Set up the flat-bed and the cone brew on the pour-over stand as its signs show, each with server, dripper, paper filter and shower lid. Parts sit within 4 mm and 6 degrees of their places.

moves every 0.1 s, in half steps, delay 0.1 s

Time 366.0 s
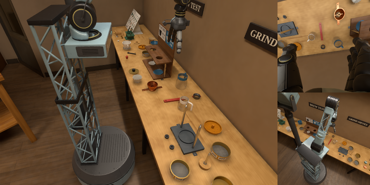C539 R564615515500600500496500600153t500408676i530590678m500590678r470590678e495455494

hold
B495500503
B481500511
B466499521
B457499528
R492496503 B456499527
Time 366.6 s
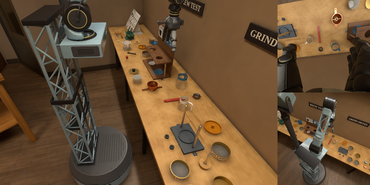C539 R548614522500600500491500600153t500408676i530590678m500590678r470590678e482455498

B464499521
B480500512
R506502497
hold
hold
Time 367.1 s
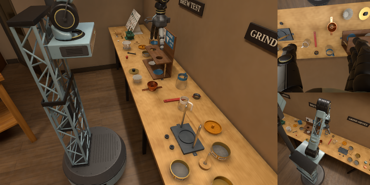C539 R538615527500600500487500599153t500408676i530590678m500590678r470590678e471455500

hold
hold
hold
hold
hold
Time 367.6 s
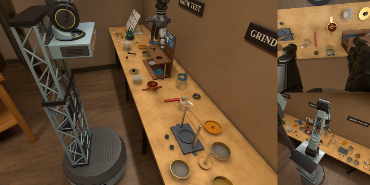C539 R537615527500600500487500599153t500408676i530590678m500590678r470590678e471455500

hold
R500504500
R500514500e500514500
R500526500e498528500
R500538500e498538500
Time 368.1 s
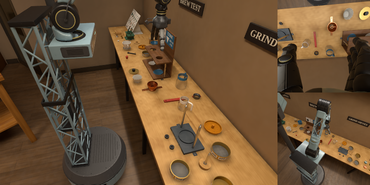C539 R537618527500600500487500599153t500408676i530590678m500590678r470590678e471458500

R500546500e504544501
R500550498e506546501
R500548498e504544501
R500542500e502542500
R500540500e500540500
